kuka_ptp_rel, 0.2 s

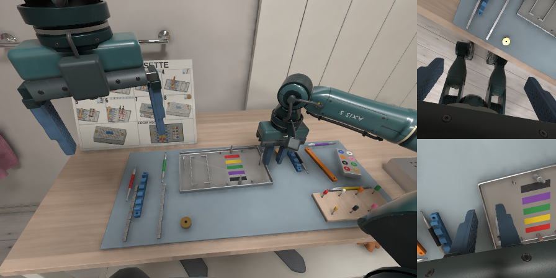R joints 57 70 -56 115 -99 96 -124, 398 -333 913, 1 1 -100, 26 97 1, 26. L joints 121 19 -87 101 -58 96 -96, 352 16 1140, 0 0 -100, 0 -100 0, 110. Torso joints 373. Base. Camera 109 -30 1310, 71 -27 -65, -35 -94 0

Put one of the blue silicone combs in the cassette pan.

R: PTP_REL {A1 -3.47, A2 9.08, A3 0.71, A4 -0.56, A5 2.29, A6 -5.07, A7 -7.49}
